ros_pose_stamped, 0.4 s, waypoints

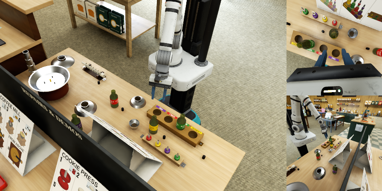R 399 240 193, 24 17 -96, 58 -82 0, 46. Camera 1031 823 1086, -47 -52 -72, -76 65 2
pose: {position: {x: 0.3986, y: 0.2403, z: 0.1929}, orientation: {x: -0.943, y: -0.299, z: -0.141, w: 0.044}}
gripper: {position: 0.0458}

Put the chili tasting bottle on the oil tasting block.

pose: {position: {x: 0.4595, y: 0.0967, z: 0.1892}, orientation: {x: -0.982, y: -0.119, z: -0.143, w: 0.013}}
